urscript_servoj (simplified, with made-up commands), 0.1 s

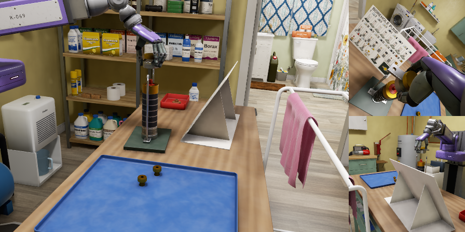R joints -22 101 31 -11 -66 18, 625 216 305, 0 0 -100, 100 9 0, 49, tips 16 15 122, 21 79 123, 4 79 123, -12 71 119, -28 73 108. Torso joints 705. Base. Camera 908 -838 503, -17 92 -34, 98 19 5
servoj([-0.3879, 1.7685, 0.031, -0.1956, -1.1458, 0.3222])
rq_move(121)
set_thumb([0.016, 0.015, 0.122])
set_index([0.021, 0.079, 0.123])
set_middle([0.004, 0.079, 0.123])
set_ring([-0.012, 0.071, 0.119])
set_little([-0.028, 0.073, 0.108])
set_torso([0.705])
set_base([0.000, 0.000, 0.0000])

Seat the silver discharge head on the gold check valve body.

servoj([-0.3937, 1.7703, 0.032, -0.2035, -1.1517, 0.3311])
rq_move(160)
set_thumb([0.017, 0.050, 0.110])
set_index([0.021, 0.057, 0.119])
set_middle([0.004, 0.064, 0.119])
set_ring([-0.012, 0.069, 0.119])
set_base([0.000, 0.000, 0.0004])
